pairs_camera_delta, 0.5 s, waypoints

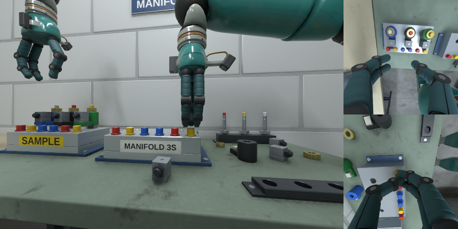R 40 12 239, -1 100 0, -10 0 -99, 0, tips 0 0 140, 12 0 144, -12 0 145. L -357 -114 318, 1 100 1, 99 -1 -10, 44, tips 0 32 146, 12 -30 147, -12 -30 147. Base. Head 6 0. Camera 104, 0 -100 0

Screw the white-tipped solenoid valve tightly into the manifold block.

R: position x=+1 y=-12 z=+0 rotation rx=+0.0 ry=+0.0 rz=+0.0 grip=+1 thumb thumb_x=+0 thumb_y=+15 thumb_z=-8 index index_x=+0 index_y=-16 index_z=-9 middle middle_x=+0 middle_y=-16 middle_z=-9 | L: position x=+0 y=+0 z=+0 grip=+1 thumb thumb_x=+0 thumb_y=+0 thumb_z=+0 index index_x=+0 index_y=+0 index_z=+0 middle middle_x=+0 middle_y=+0 middle_z=+0 | base forward=+0 left=+0 turn_left=+0.0 | head pan=+0.0 tilt=-0.1
